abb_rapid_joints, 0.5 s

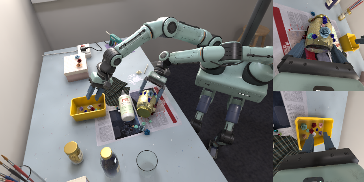R joints 35 36 11 52 -29 38 104, 504 -584 104, 48 -35 -81, 66 -46 59, 34. L joints -52 80 29 62 67 -76 140, 333 -365 49, 84 -7 -54, 21 -87 44, 87. Torso joints 209. Camera 890 -106 679, -62 -37 -69, -47 88 -5
T_ROB_R: MoveAbsJ [34.5,36.1,10.8,52.4,-29.0,38.5,104.3], vmax, fine, tool0;
T_ROB_R: g_MoveTo 34.4;
T_ROB_L: MoveAbsJ [-51.7,80.2,29.0,61.8,66.8,-76.1,140.1], vmax, fine, tool0;
T_ROB_L: g_MoveTo 87.3;
Set_torso [208.6];

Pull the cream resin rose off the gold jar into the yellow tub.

T_ROB_R: MoveAbsJ [20.5,17.8,3.0,80.8,-39.5,34.4,120.8], vmax, fine, tool0;
T_ROB_R: g_MoveTo 31.4;
T_ROB_L: MoveAbsJ [-51.7,80.2,29.0,61.8,66.7,-76.0,140.2], vmax, fine, tool0;
T_ROB_L: g_MoveTo 77.3;
